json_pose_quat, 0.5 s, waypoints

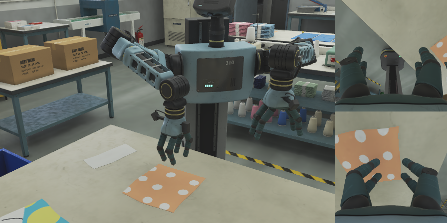R 487 -258 73, 0 0 -100, -66 76 0, 45, tips 19 -31 131, 19 31 131, -19 31 131, -19 -31 131. L 569 30 166, 0 0 -100, 0 -100 0, 112, tips 19 66 131, 19 -66 131, -19 -66 131, -19 66 131. Camera 1412 -423 593, -92 14 -37, 16 99 -2
{"right": {"position": [0.487, -0.258, 0.073], "rotation": [0.002, 0.350, -0.937, 0.001], "gripper": 0.045, "thumb": [0.019, -0.031, 0.131], "index": [0.019, 0.031, 0.131], "middle": [-0.019, 0.031, 0.131], "ring": [-0.019, -0.031, 0.131]}, "left": {"position": [0.569, 0.030, 0.166], "rotation": [0.001, -1.000, 0.000, 0.001], "gripper": 0.112, "thumb": [0.019, 0.066, 0.131], "index": [0.019, -0.066, 0.131], "middle": [-0.019, -0.066, 0.131], "ring": [-0.019, 0.066, 0.131]}}

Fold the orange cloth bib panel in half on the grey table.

{"right": {"position": [0.488, -0.253, 0.015], "rotation": [0.000, 0.409, -0.913, -0.001], "index": [0.019, 0.030, 0.131], "middle": [-0.019, 0.030, 0.131], "ring": [-0.019, -0.030, 0.131]}}
